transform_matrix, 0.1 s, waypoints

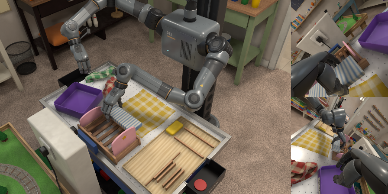R 540 -298 204, -1 0 -100, 37 93 0, 24, tips 17 26 123, 25 67 125, 6 67 124, -14 67 121. L 587 -39 96, 0 8 -100, -100 0 0, 68, tips 15 -5 124, 27 -89 125, 6 -89 125, -18 -111 118. Base. Camera 1115 752 1070, -50 -52 -69, -70 72 -4
right matrix: -0.930 0.367 -0.009 0.540 0.367 0.930 0.004 -0.298 0.010 0.000 -1.000 0.204; gripper: 0.024; thumb: 0.017 0.026 0.123; index: 0.025 0.067 0.125; middle: 0.006 0.067 0.124; ring: -0.014 0.067 0.121
left matrix: 0.005 -1.000 0.001 0.587 -0.997 -0.005 0.076 -0.039 -0.076 -0.001 -0.997 0.096; gripper: 0.068; thumb: 0.015 -0.005 0.124; index: 0.027 -0.089 0.125; middle: 0.006 -0.089 0.125; ring: -0.018 -0.111 0.118
base: 0.000 0.000 0.000

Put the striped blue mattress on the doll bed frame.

right matrix: -0.933 0.361 -0.009 0.540 0.360 0.933 0.004 -0.298 0.010 0.001 -1.000 0.204; gripper: 0.023; index: 0.025 0.066 0.125; middle: 0.006 0.066 0.124
left matrix: -0.021 -1.000 0.002 0.612 -1.000 0.021 0.003 -0.039 -0.003 -0.002 -1.000 0.095; gripper: 0.053; thumb: 0.017 -0.025 0.123; index: 0.029 -0.076 0.125; middle: 0.003 -0.081 0.124
base: 0.000 0.000 0.001
